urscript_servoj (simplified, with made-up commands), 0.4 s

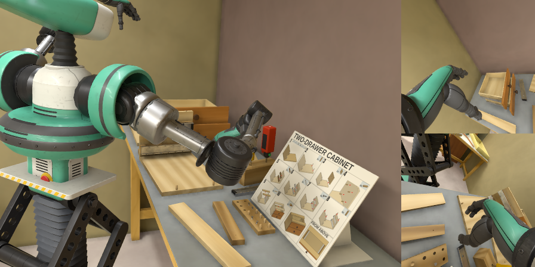R joints 7 67 2 104 108 -90 -83, 379 -339 172, 10 5 -99, -12 99 4, 55, tips 15 12 124, 24 82 125, 6 82 125, -10 40 66, -21 39 60. L joints 120 21 -56 15 73 -70 -10, 700 314 600, 34 -18 -92, -93 8 -36, 96, tips 15 12 123, 21 -106 124, 4 -106 125, -13 -107 122, -28 -104 102. Torso joints 319. Base. Camera -737 -823 646, 85 44 -30, 47 -88 5
right: servoj([0.1225, 1.1756, 0.0360, 1.8083, 1.8799, -1.5748, -1.4481])
right: rq_move(109)
right: set_thumb([0.015, 0.012, 0.124])
right: set_index([0.024, 0.082, 0.125])
right: set_middle([0.006, 0.082, 0.125])
right: set_ring([-0.010, 0.040, 0.066])
right: set_little([-0.021, 0.039, 0.060])
left: servoj([2.1016, 0.3622, -0.9847, 0.2686, 1.2744, -1.2227, -0.1689])
left: rq_move(0)
left: set_thumb([0.015, 0.012, 0.123])
left: set_index([0.021, -0.106, 0.124])
left: set_middle([0.004, -0.106, 0.125])
left: set_ring([-0.013, -0.107, 0.122])
left: set_little([-0.028, -0.104, 0.102])
set_torso([0.319])
set_base([0.000, 0.000, 0.0000])

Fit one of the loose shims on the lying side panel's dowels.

right: servoj([-0.1138, 1.1951, 0.1401, 1.8363, 1.8713, -1.7022, -1.7281])
right: rq_move(108)
right: set_thumb([0.015, 0.011, 0.124])
right: set_ring([-0.010, 0.040, 0.065])
right: set_little([-0.021, 0.040, 0.059])
left: servoj([2.1023, 0.3607, -0.9850, 0.2657, 1.2741, -1.2216, -0.1699])
